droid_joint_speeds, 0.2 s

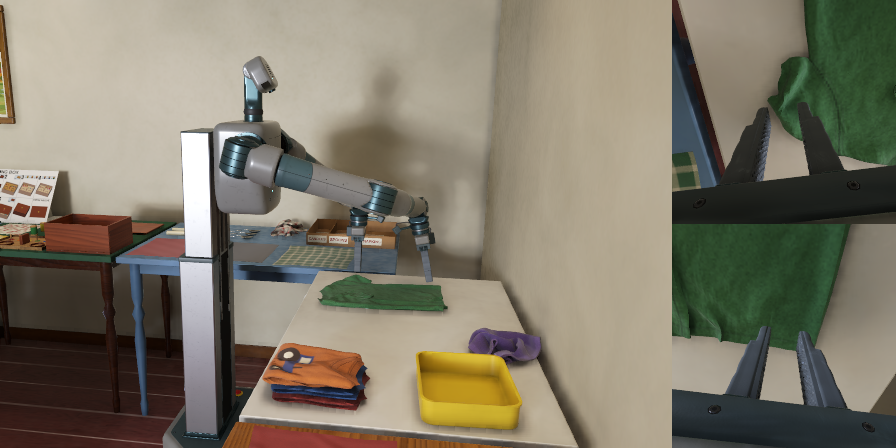R joints 75 -3 -99 68 -114 75 -104, 669 108 838, 22 -3 -98, 1 100 -3, 30. L joints 46 45 -73 131 57 -97 79, 405 195 836, 0 -1 -100, 0 -100 1, 32. Torso joints 774. Base. Camera 539 -1867 1472, -10 97 -22, 99 11 2

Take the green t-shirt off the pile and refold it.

[-0.06, -0.18, 0.01, -0.46, -0.03, -0.23, -0.24, 0.75, -0.03, -0.09, -0.04, -0.08, -0.06, -0.01, 0.02, 0.75, 0.000, 0.000, 0.000, 0.00]
